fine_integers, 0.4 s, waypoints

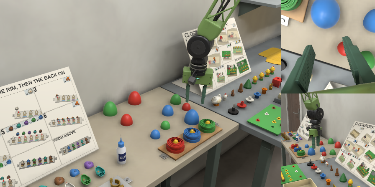R 672 -95 67, 0 0 -100, 100 6 0, 50. Base. Camera 636 1064 699, 19 -86 -47, -97 -22 1
67234,-9491,6653,21523,22865,-6,4984,0,0,0

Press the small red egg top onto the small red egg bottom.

70207,-14450,5182,26383,17115,-3,4984,10,6,0
